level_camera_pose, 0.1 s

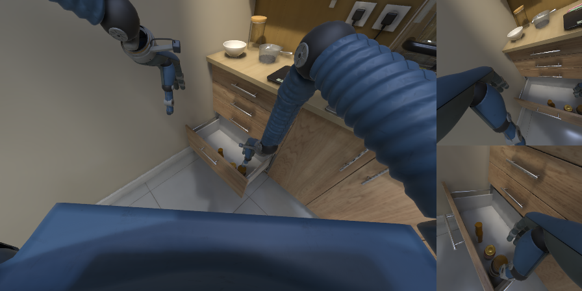R 179 807 556, -23 97 -7, 24 12 96, 82, tips 26 21 198, 37 129 200, 7 129 200, -22 130 194. L -183 348 560, 0 100 0, -6 0 -100, 154, tips 27 17 196, 37 -167 198, 7 -168 200, -22 -169 194. Camera 1096, 0 77 64, 100 0 0
R545702389477597493524512596082t500500500i500500500m500500500r500500500 L454587390500600500494500400154t500500500i500500500m500500500r500500500

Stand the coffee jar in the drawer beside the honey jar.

R547686386477597492523514596118t500481500i499518500m500519500r500518500
